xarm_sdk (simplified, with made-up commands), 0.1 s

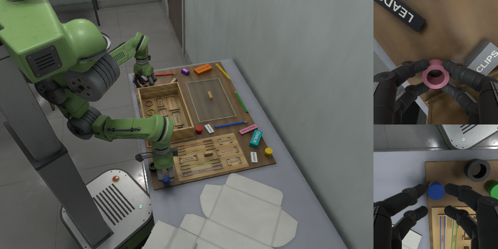R 161 -373 75, 0 0 -100, 50 87 0, 25, tips 18 -20 147, 18 20 147, -18 20 147, -18 -20 147. L 444 103 36, 0 0 -100, 51 -86 0, 17, tips 19 16 146, 18 -17 146, -18 -16 145, -18 16 146. Base. Camera -163 -830 964, 46 48 -74, 72 -69 0
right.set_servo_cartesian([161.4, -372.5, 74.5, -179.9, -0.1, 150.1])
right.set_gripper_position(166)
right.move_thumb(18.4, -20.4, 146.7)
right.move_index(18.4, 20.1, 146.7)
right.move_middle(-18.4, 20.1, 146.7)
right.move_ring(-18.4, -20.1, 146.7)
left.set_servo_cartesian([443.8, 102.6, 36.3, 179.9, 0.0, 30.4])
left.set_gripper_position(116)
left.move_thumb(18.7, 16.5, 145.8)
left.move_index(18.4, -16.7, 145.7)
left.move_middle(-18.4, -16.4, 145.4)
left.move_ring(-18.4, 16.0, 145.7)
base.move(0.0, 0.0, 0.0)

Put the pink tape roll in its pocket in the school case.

right.set_servo_cartesian([161.3, -372.6, 74.5, -179.9, -0.1, 150.1])
right.set_gripper_position(168)
right.move_thumb(18.4, -20.5, 146.7)
right.move_index(18.4, 20.5, 146.8)
right.move_middle(-18.4, 20.5, 146.8)
right.move_ring(-18.4, -20.4, 146.8)
left.set_servo_cartesian([443.1, 102.0, 61.5, 179.9, 0.1, 30.5])
left.set_gripper_position(16)
left.move_thumb(18.7, 13.0, 144.8)
left.move_index(18.4, -10.3, 143.7)
left.move_middle(-18.4, -10.4, 143.9)
left.move_ring(-18.4, 10.1, 143.7)
